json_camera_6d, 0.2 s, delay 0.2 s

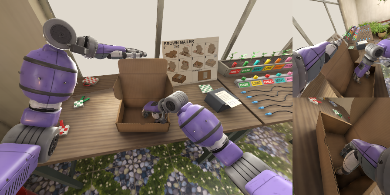R 24 114 614, 0 71 71, -76 -46 46, 49, tips 15 16 124, 21 80 125, 4 79 125, -13 80 122. L -69 -93 443, 38 67 64, -69 66 -30, 29, tips 56 -104 75, 27 -142 99, 4 -153 102, -17 -145 97. Base. Head -1 45. Camera 531, 0 -71 -71
{"right": {"position": [0.024, 0.114, 0.614], "rotation": [-0.645, 0.542, -0.539, -0.764, -0.457, 0.455], "gripper": 0.049, "thumb": [0.015, 0.016, 0.124], "index": [0.021, 0.080, 0.125], "middle": [0.004, 0.079, 0.125], "ring": [-0.013, 0.080, 0.122]}, "left": {"position": [-0.069, -0.093, 0.443], "rotation": [0.622, 0.326, -0.712, -0.687, 0.663, -0.296], "gripper": 0.029, "thumb": [0.056, -0.104, 0.075], "index": [0.027, -0.142, 0.099], "middle": [0.004, -0.153, 0.102], "ring": [-0.017, -0.145, 0.097]}, "base": [0.000, 0.000, 0.000], "head": [-0.010, 0.783]}

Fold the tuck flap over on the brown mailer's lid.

{"right": {"position": [0.026, 0.121, 0.619], "rotation": [-0.645, 0.541, -0.540, -0.764, -0.458, 0.454], "gripper": 0.051, "thumb": [0.015, 0.014, 0.124], "index": [0.021, 0.079, 0.125], "middle": [0.004, 0.080, 0.125], "ring": [-0.013, 0.080, 0.122]}, "left": {"position": [-0.074, -0.053, 0.448], "rotation": [0.622, 0.364, -0.693, -0.687, 0.679, -0.260], "gripper": 0.029, "thumb": [0.056, -0.104, 0.075], "index": [0.027, -0.143, 0.097], "middle": [0.004, -0.154, 0.102], "ring": [-0.017, -0.145, 0.097]}, "base": [0.000, 0.000, 0.000], "head": [-0.010, 0.783]}
